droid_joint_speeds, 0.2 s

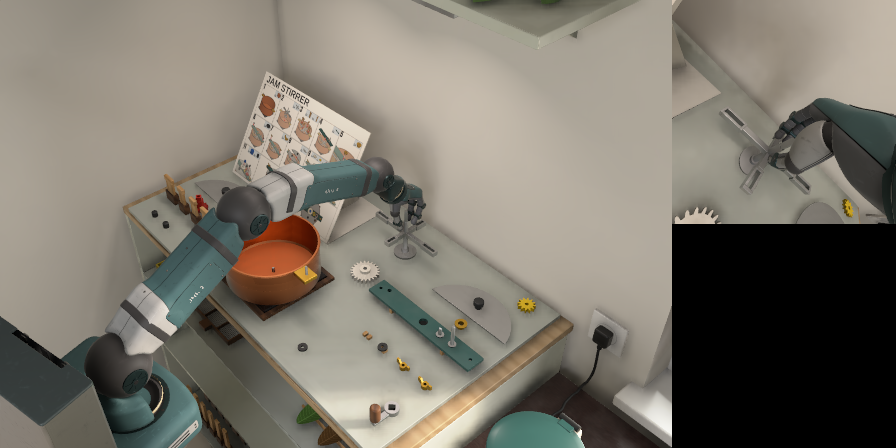R joints 10 55 56 31 0, 809 -116 109, 0 0 -100, 99 -17 0, 23, tips 15 29 124, 24 67 125, 6 66 125. Torso joints 624. Base. Camera -388 -850 1270, 60 48 -64, 59 -80 -4

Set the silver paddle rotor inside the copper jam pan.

[0.00, 0.00, 0.00, 0.00, 0.00, 0.85, 0.000, 0.015, 0.000, 0.000, -0.021, 0.000, 0.000, -0.019, 0.000, 0.000, 0.000, 0.000, 0.00]
